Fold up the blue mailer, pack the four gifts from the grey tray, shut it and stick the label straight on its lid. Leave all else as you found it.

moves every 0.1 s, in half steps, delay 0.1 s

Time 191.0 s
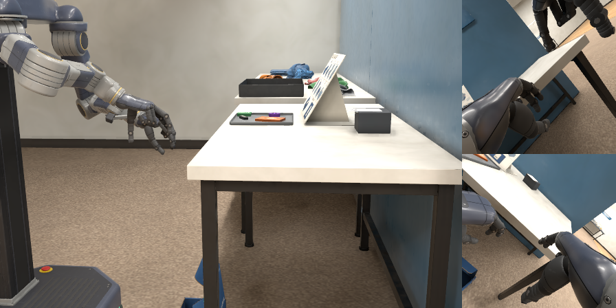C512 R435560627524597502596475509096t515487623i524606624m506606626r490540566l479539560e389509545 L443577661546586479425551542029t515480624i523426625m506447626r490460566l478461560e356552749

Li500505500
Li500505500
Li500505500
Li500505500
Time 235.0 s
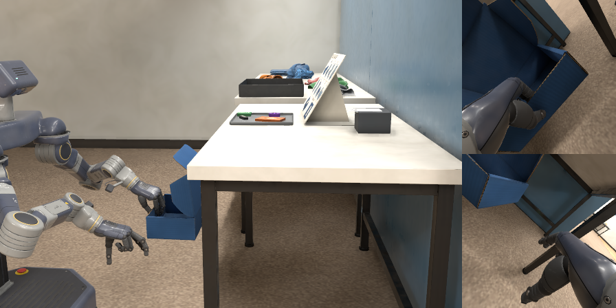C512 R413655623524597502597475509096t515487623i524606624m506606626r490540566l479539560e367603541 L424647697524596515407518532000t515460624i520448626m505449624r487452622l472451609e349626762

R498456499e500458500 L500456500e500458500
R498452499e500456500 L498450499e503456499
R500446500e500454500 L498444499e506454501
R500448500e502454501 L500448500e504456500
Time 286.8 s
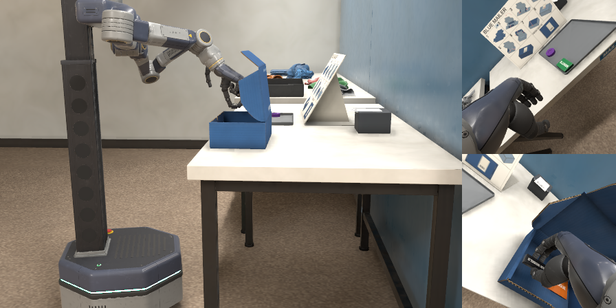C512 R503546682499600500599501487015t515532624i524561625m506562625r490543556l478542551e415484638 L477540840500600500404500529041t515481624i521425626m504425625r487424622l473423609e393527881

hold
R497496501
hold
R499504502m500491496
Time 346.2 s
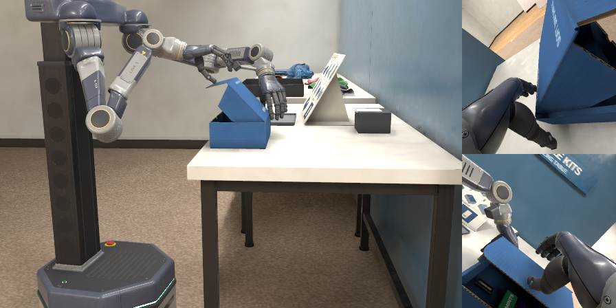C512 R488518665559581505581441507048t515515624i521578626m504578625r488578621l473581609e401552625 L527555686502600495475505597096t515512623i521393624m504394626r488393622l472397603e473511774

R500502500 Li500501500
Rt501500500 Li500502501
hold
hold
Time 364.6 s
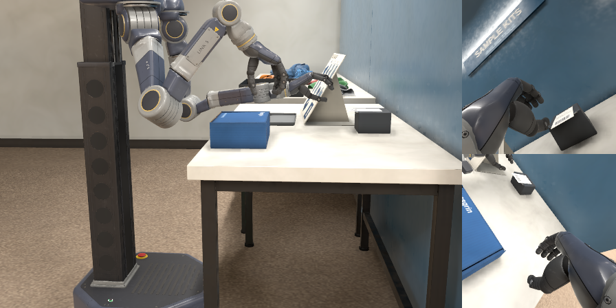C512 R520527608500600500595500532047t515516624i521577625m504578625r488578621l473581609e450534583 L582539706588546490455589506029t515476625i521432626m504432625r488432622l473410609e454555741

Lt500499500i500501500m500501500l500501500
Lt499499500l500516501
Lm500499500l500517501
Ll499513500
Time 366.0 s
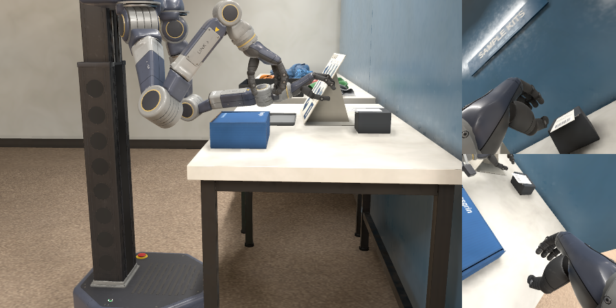C512 R520527608500600500595500532047t515516624i521577625m504578625r488578621l473581609e450534583 L584540705589544489457590505026t515474624i521433625m504432625r488432622l473430609e457554743

L545566496
L543550495
L539526495
L534506495
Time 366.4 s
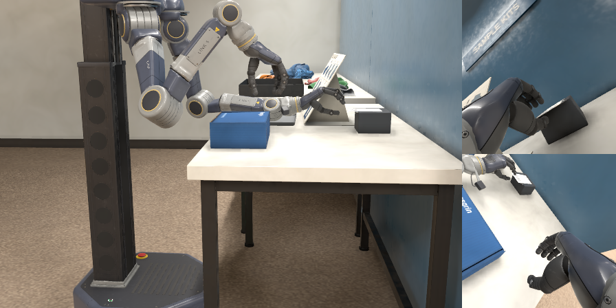C512 R520527608500600500595500532047t515516624i521577625m504578625r488578621l473581609e450534583 L594552704589544489457590505026t515474624i521433625m504432625r488433622l473430609e469550747

L531498496
L526498498
L513498500
L502498501
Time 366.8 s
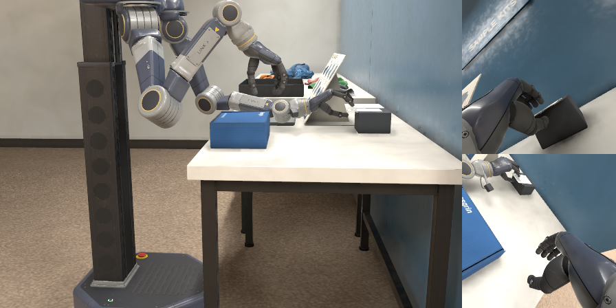C512 R520527608500600500595500532047t515516624i521577625m504578625r488578621l473581609e450534583 L600553703589544489457590505026t515474624i521433625m504432625r488433622l473430609e475547747

hold
Lt500497500i500503500m500502500r500503500l500503500
Lt500495500i500505500m500504500r500505500l500505500
Lt500495500i500506500m500504500r500505500l500505500
Lt500495500i500506500m500504500r500505500l500505500
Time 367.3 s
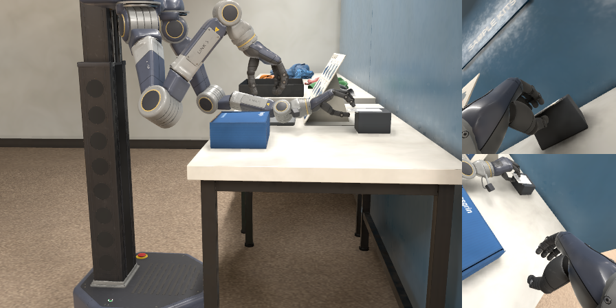C512 R520527608500600500595500532047t515516624i521577625m504578625r488578621l473581609e450534583 L600553703589544489457590505020t515471624i521437626m504435625r488436622l472433609e475547747

Lt500495500i500506500m500504500r500505500l500505500
Lt500495500i500506500m500504500r500505500l500505500
Lt500495500i500506500m500504500r500505500l500506500
Lt500495500i500506500m500504500r500505500l500506500
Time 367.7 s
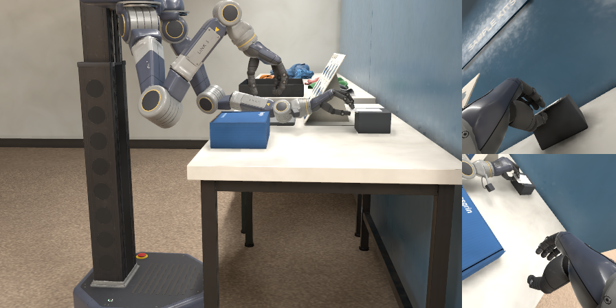C512 R520527608500600500595500532047t515516624i521577625m504578625r488578621l473581609e450534583 L600553703589544489457590505008t515465625i521444626m504440625r488442622l472440609e475547747

Lt500495500i500505500m500504501r500505500l500506500
Lt500495500i500502499m500505500r500505500l500505500
Lt500500499m500505500
Lt500498499i500503499r500503500
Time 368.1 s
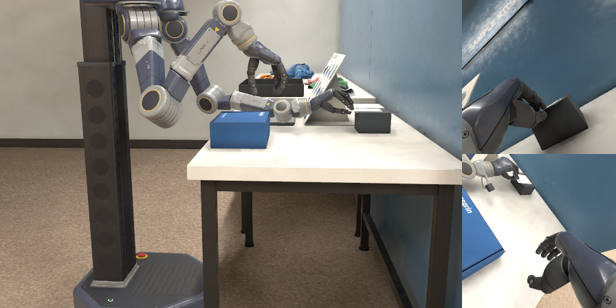C512 R520527608500600500595500532047t515516624i521577625m504578625r488578621l473581609e450534583 L600553703589544489457590505001t515462625i521447626m504445626r488448622l472446609e475547747

Lt501489497i499507498m500501499r500505500l501504500
Lt502480493i499510496m500502498
Lt503473490i499513495m500503498r500503498
Lt503476490i499514494m500504498r501506497
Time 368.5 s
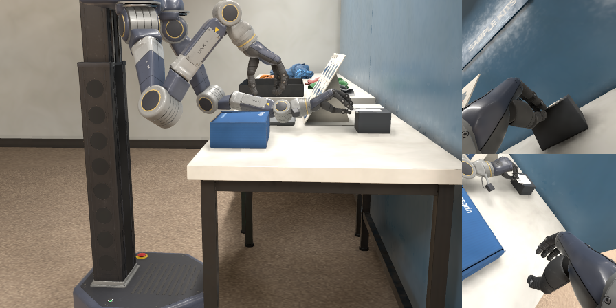C512 R520527608500600500595500532047t515516624i521577625m504578625r488578621l473581609e450534583 L600552703589543489457590505000t515461625i521448626m504447624r487449623l473450610e475547747

Li498515494
Lt502479491r501506497
hold
Lr501506497
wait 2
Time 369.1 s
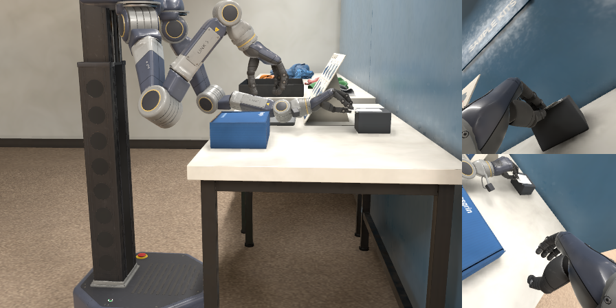C512 R520527608500600500595500532047t515516624i521577625m504578625r488578621l473581609e450534583 L600552703590543489457590505000t515459624i521448626m504448624r487449622l473451609e475547747

L499496502
L497486501
L495478502
L492472503
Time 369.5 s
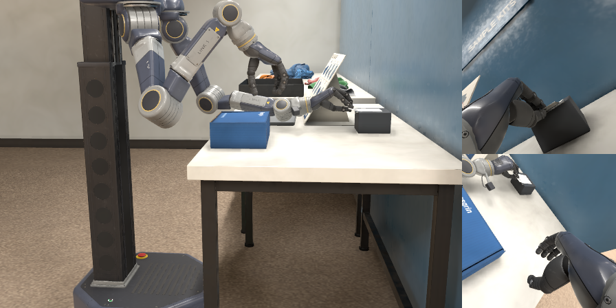C512 R520527608500600500595500532047t515516624i521577625m504578625r488578621l473581609e450534583 L600550703589544489457590505000t515459624i521449626m504448624r487452621l473451609e474547747

L487466502
L485458503
L478452502r500500501
L473446504
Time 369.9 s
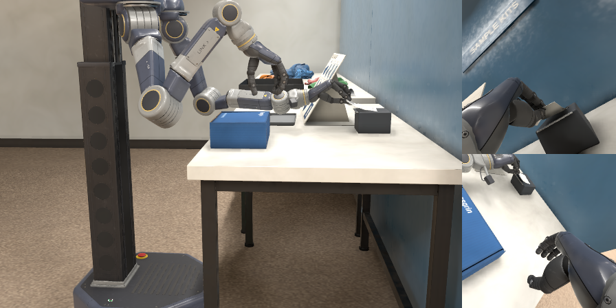C512 R520527608500600500595500532047t515516624i521577625m504578625r488578621l473581609e450534583 L597542704589544489456590505000t514458624i521449626m504446625r488455620l473451609e470550745

L471444503
L469444504
L459444506t503481492r500501499
L445444510
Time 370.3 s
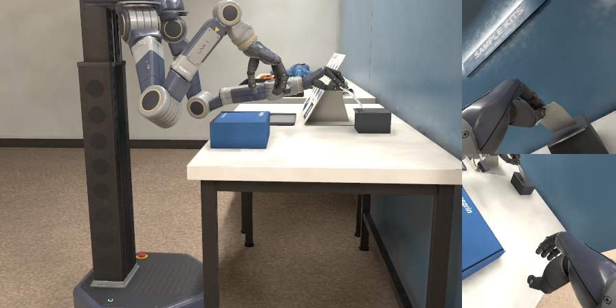C512 R520527608500600500595500532047t515516624i521577625m504578625r488578621l473581609e450534583 L590530704589544489456590505000t514458624i521449626m504446625r488454621l473451609e464552740

L431448511
L419454512
L442470508
L476488503
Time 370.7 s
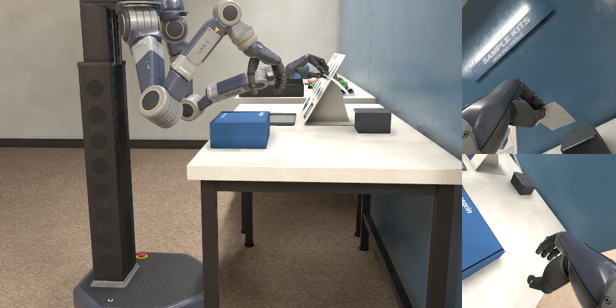C512 R520527608500600500595500532047t515516624i521577625m504578625r488578621l473581609e450534583 L576520706589544489457590505000t514458624i521449626m504446625r488455620l473451609e454555742

hold
hold
hold
hold
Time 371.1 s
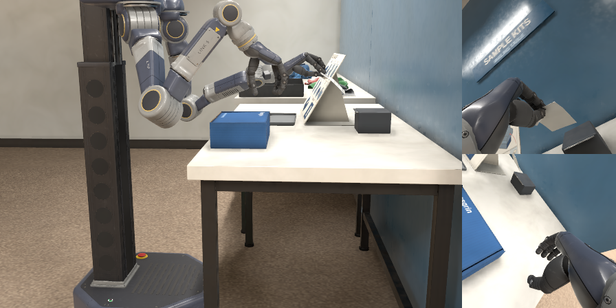C512 R520527608500600500595500532047t515516624i521577625m504578625r488578621l473581609e450534583 L576520706589544489456590505000t514458624i521449626m504446625r488455620l473451609e454555742

B498499500
B492496500
B483491500
B472485500
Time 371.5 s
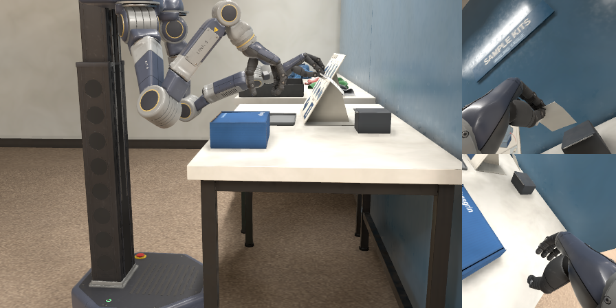C512 R517527607500600500595500532047t515516624i521577625m504578625r488578621l473581609e446534581 L573521705589544489456590505000t514458624i521449626m504446625r488455620l473451609e450555741

B462480499
B454476499
Lt504481492m501506497 B449473500
B445470500
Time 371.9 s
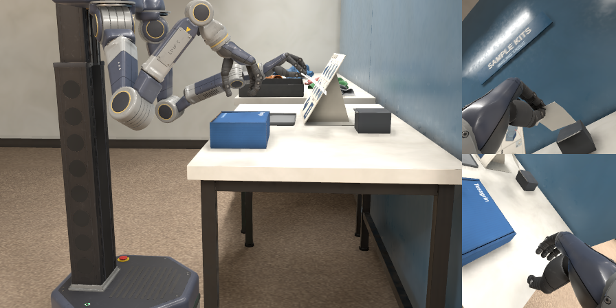C512 R496527599500600500595500532047t515516624i521577625m504578625r488578621l473581609e426534573 L552520697589544489457590505000t514458624i521449626m504446625r488455620l473451609e430555733

B443469499
B443470499
B445471500
B448473500
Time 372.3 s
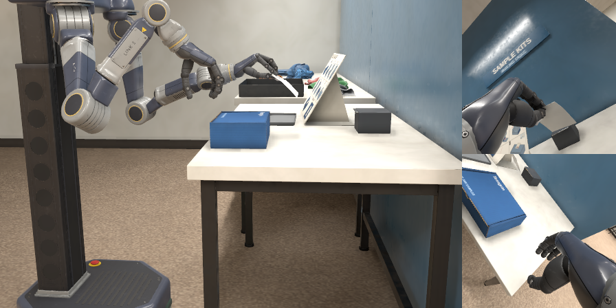C512 R470527588500600500595500532047t515516624i521577625m504578625r488578621l473581609e400534563 L526520686589544489457590505000t514458624i521449626m505446625r488455620l473451609e404555722

B454476500
B462480499
B471484500
B481489500
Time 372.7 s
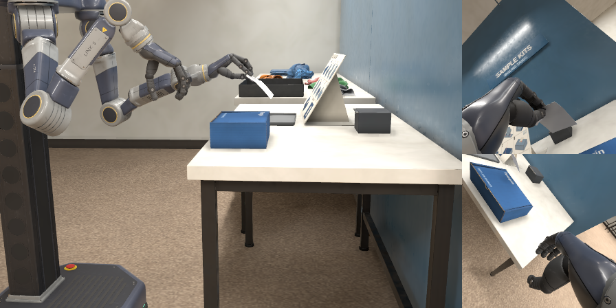C512 R451527581500600500595500532047t515516624i521577625m504578625r488578621l473581609e382534556 L507520678589544489457590505000t514458624i521449626m505446625r488455620l473451609e386555715

B491495500
hold
hold
hold
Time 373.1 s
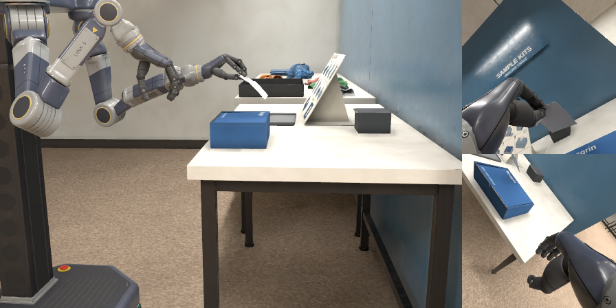C512 R450527580500600500595500532047t515516624i521577625m504578625r488578621l473581609e379534555 L506521678589544489456590505000t514458624i521449626m505446625r488455620l473451609e384555714

hold
hold
hold
hold
